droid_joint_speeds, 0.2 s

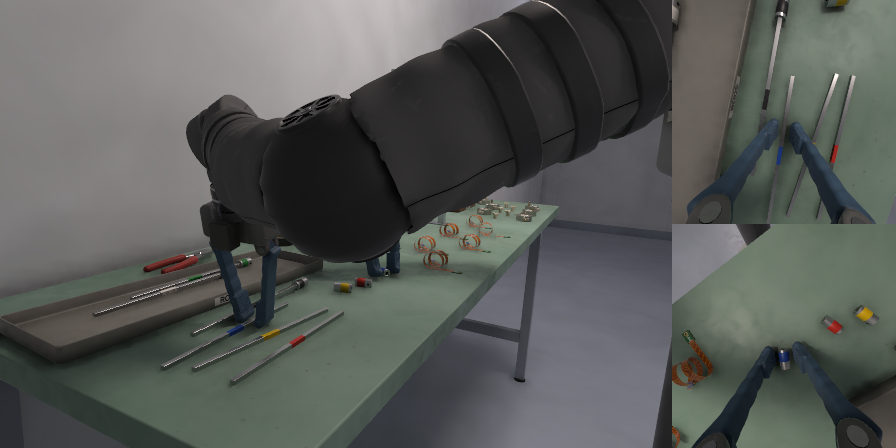R joints 54 34 -60 86 119 -125 -64, 514 -188 817, -23 12 -97, 47 88 0, 28. L joints 55 29 -60 83 102 -107 -13, 581 136 816, 0 -21 -98, -100 2 0, 17. Camera 189 665 1067, 44 -88 -18, -89 -46 4

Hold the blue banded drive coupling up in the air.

[0.00, 0.00, 0.00, 0.00, 0.00, 0.00, 0.00, 1.00, 0.00, 0.00, 0.00, 0.00, 0.00, 0.00, 0.00, 0.93]
